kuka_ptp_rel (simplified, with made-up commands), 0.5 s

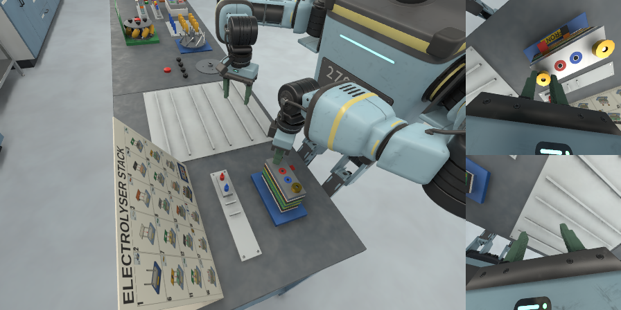R joints 99 49 -81 123 90 -96 37, 381 -198 184, 1 1 -100, 60 -80 0, 65. L joints 111 23 -103 113 92 -78 -142, 376 53 137, 1 0 -100, 77 63 0, 26. Torso joints 494. Base. Camera 713 333 619, -35 -54 -76, -88 48 6

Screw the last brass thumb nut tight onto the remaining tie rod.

R: PTP_REL {A1 0.03, A2 0.02, A3 0.02, A4 0.05, A5 0.01, A6 -0.01, A7 0.03}
L: PTP_REL {A1 -0.40, A2 0.02, A3 0.48, A4 -0.17, A5 0.10, A6 -0.53, A7 -8.58}
L: GRIP(40.7)
